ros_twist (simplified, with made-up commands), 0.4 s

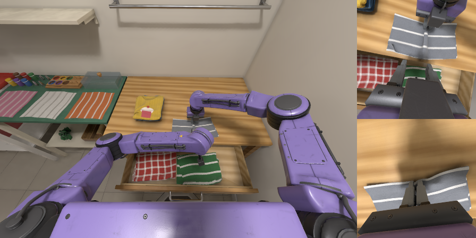R 568 -95 815, 8 1 -100, 1 -100 -1, 9. L 405 -72 890, 48 0 -88, 0 -100 0, 51. Base. Head 0 54. Camera 122 0 1460, 58 0 -81, 0 -100 0

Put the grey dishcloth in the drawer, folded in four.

right_twist: {linear: {x: 0.013, y: 0.001, z: 0.037}, angular: {x: 0.00, y: 0.00, z: 0.00}}
right_gripper: {position: 0.006}
left_twist: {linear: {x: 0.028, y: -0.024, z: -0.016}, angular: {x: 0.00, y: 0.00, z: 0.00}}
left_gripper: {position: 0.051}
cmd_vel: {linear: {x: 0.000, y: 0.000}, angular: {z: 0.000}}
head: {pan: 0.00, tilt: 0.00}
